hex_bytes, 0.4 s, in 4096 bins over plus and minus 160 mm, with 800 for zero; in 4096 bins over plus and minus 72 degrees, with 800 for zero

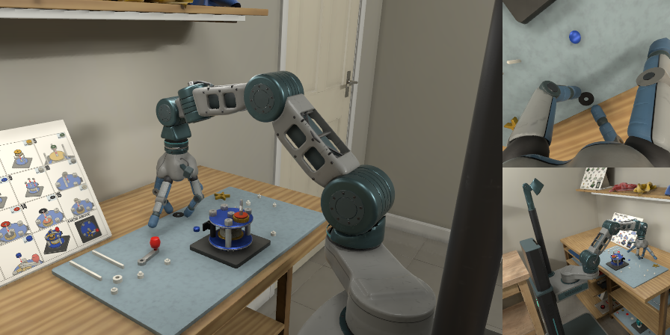R -179 481 1055, 0 100 0, -94 0 34, 32, tips 0 -26 157, 124 0 138, 0 26 157, -124 0 138. Base. Camera 507, 1 32 95, 100 -2 0

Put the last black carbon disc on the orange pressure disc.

8057FB7FD805800800D8C8008408038008008008007CC801800800800800800800
